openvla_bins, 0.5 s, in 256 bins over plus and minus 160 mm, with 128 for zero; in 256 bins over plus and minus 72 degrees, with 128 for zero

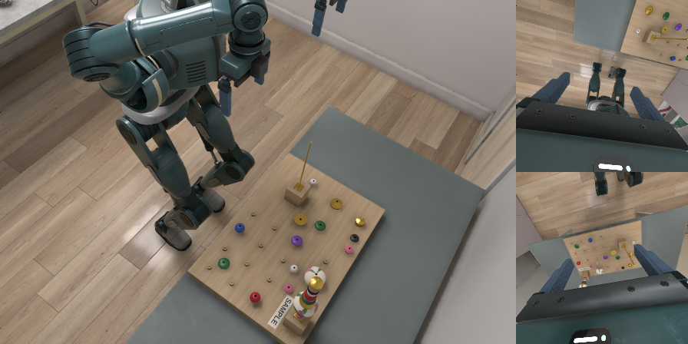R -32 -167 935, -7 56 82, 57 -65 50, 110. L 175 -379 1082, -7 57 82, -57 65 -50, 110. Base. Camera 1118, 7 -57 -82

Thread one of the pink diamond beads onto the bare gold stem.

131 136 131 126 141 141 255 128 128 128 128 128 128 255 128 128 128
